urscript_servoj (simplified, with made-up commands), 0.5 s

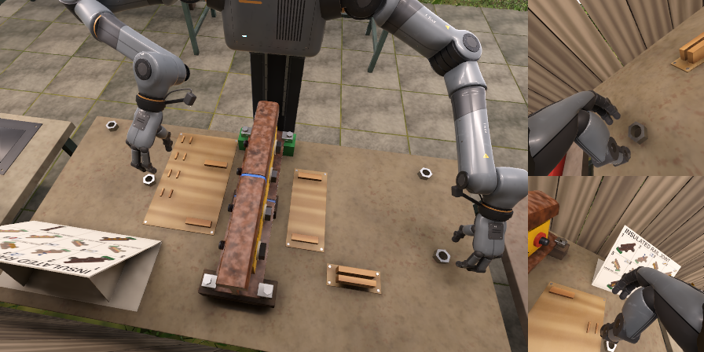R joints 25 84 -43 142 34 -80 90, 480 -249 211, 1 0 -100, 94 -34 1, 58, tips 17 10 124, 27 84 125, 6 84 125, -13 40 67. L joints 11 70 -23 76 72 -36 3, 562 589 59, 1 0 -100, -100 -9 -1, 51, tips 16 -13 123, 27 -80 125, 6 -81 125, -13 -40 66. Torso joints 696. Base. Camera 840 87 795, -51 -8 -86, -15 99 0
right: servoj([0.4370, 1.4606, -0.7521, 2.4793, 0.5984, -1.3902, 1.5678])
right: rq_move(102)
right: set_thumb([0.017, 0.010, 0.124])
right: set_index([0.027, 0.084, 0.125])
right: set_middle([0.006, 0.084, 0.125])
right: set_ring([-0.013, 0.040, 0.067])
left: servoj([0.1846, 1.2217, -0.4026, 1.3182, 1.2523, -0.6324, 0.0543])
left: rq_move(118)
left: set_thumb([0.016, -0.013, 0.123])
left: set_index([0.027, -0.080, 0.125])
left: set_middle([0.006, -0.081, 0.125])
left: set_ring([-0.013, -0.040, 0.066])
set_torso([0.696])
set_base([0.000, 0.000, 0.0000])

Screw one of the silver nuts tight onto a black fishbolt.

right: servoj([0.4362, 1.4618, -0.7517, 2.4801, 0.5985, -1.3893, 1.5683])
right: rq_move(103)
left: servoj([0.2148, 1.1260, -0.4599, 1.2647, 1.1414, -0.5865, 0.0995])
left: rq_move(163)
left: set_thumb([0.016, -0.021, 0.123])
left: set_index([0.026, -0.071, 0.125])
left: set_middle([0.006, -0.071, 0.125])
left: set_ring([-0.013, -0.040, 0.067])
set_base([0.000, 0.000, -0.0004])
